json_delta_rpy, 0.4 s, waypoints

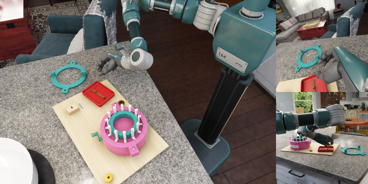R 500 -356 98, 73 -29 -62, -37 -93 -1, 20, tips 15 29 124, 23 65 125, 6 65 125, -10 40 66, -21 39 60. Base. Camera 785 282 721, -41 -52 -75, -78 62 -1

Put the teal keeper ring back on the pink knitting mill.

{"arm": {"position": {"x": -2.4, "y": -74.5, "z": -35.1}, "rotation": {"roll": -0.6, "pitch": -0.7, "yaw": -13.3}, "grip": 0.14, "thumb": {"thumb_x": 0.0, "thumb_y": 4.2, "thumb_z": -0.8}, "index": {"index_x": 0.0, "index_y": -2.0, "index_z": -0.1}, "middle": {"middle_x": 0.0, "middle_y": -1.9, "middle_z": -0.1}, "ring": {"ring_x": 0.0, "ring_y": 0.0, "ring_z": -1.0}, "little": {"little_x": 0.1, "little_y": 0.0, "little_z": -1.0}}}
